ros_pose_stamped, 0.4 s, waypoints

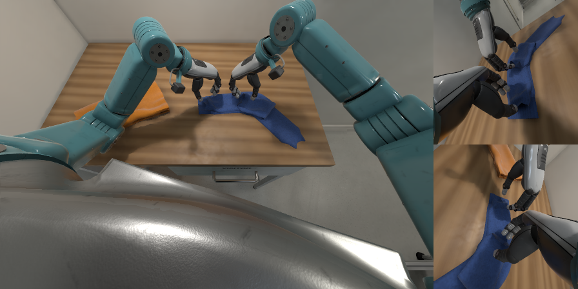R 512 30 901, -4 -24 -97, 17 96 -24, 39, tips 15 20 124, 21 74 125, 4 74 125. L 476 154 901, 0 0 -100, -77 64 -1, 36, tips 15 -21 125, 21 -72 125, 4 -73 125. Base. Camera 147 18 1284, 39 12 -91, 30 -96 0
right_pose: {position: {x: 0.5123, y: 0.0298, z: 0.9009}, orientation: {x: -0.087, y: -0.989, z: 0.121, w: 0.011}}
right_gripper: {position: 0.0392}
right_thumb: {thumb_x: 0.0153, thumb_y: 0.0200, thumb_z: 0.1243}
right_index: {index_x: 0.0211, index_y: 0.0740, index_z: 0.1250}
right_middle: {middle_x: 0.0038, middle_y: 0.0745, middle_z: 0.1251}
left_pose: {position: {x: 0.4761, y: 0.1539, z: 0.9009}, orientation: {x: -0.423, y: 0.906, z: -0.002, w: 0.001}}
left_gripper: {position: 0.0361}
left_thumb: {thumb_x: 0.0147, thumb_y: -0.0214, thumb_z: 0.1245}
left_index: {index_x: 0.0211, index_y: -0.0724, index_z: 0.1252}
left_middle: {middle_x: 0.0041, middle_y: -0.0727, middle_z: 0.1252}
base: {forward: 0.0000, left: 0.0000, turn_left: 0.000}

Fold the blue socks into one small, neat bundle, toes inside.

right_pose: {position: {x: 0.4551, y: -0.1100, z: 0.9276}, orientation: {x: -0.218, y: -0.975, z: 0.036, w: 0.003}}
right_gripper: {position: 0.0480}
right_thumb: {thumb_x: 0.0154, thumb_y: 0.0154, thumb_z: 0.1243}
right_index: {index_x: 0.0210, index_y: 0.0786, index_z: 0.1249}
right_middle: {middle_x: 0.0038, middle_y: 0.0785, middle_z: 0.1250}
left_pose: {position: {x: 0.5155, y: 0.2434, z: 0.9420}, orientation: {x: -0.584, y: 0.807, z: -0.036, w: 0.078}}
left_gripper: {position: 0.0398}
left_thumb: {thumb_x: 0.0147, thumb_y: -0.0197, thumb_z: 0.1245}
left_index: {index_x: 0.0211, index_y: -0.0746, index_z: 0.1250}
left_middle: {middle_x: 0.0041, middle_y: -0.0738, middle_z: 0.1251}
base: {forward: -0.0001, left: -0.0001, turn_left: 0.000}
